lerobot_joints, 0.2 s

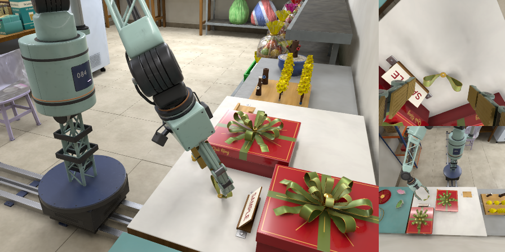R joints 35 66 67 33 49 -105, 937 -462 91, 28 31 -91, -74 68 0, 111. Torso joints 227. Base. Camera 1130 -1101 600, -33 81 -48, 93 38 -1
{"j1.pos": 35.0, "j2.pos": 65.8, "j3.pos": 66.5, "j4.pos": 33.4, "j5.pos": 49.4, "j6.pos": -105.0, "grip.pos": 63, "t1.pos": 227.1, "forward.pos": 0.0, "left.pos": 0.0, "turn_left.pos": 0.0}

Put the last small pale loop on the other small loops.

{"j1.pos": 34.6, "j2.pos": 66.2, "j3.pos": 67.3, "j4.pos": 34.3, "j5.pos": 47.4, "j6.pos": -104.0, "grip.pos": 61, "t1.pos": 227.1, "forward.pos": 0.1, "left.pos": 0.1, "turn_left.pos": 0.0}
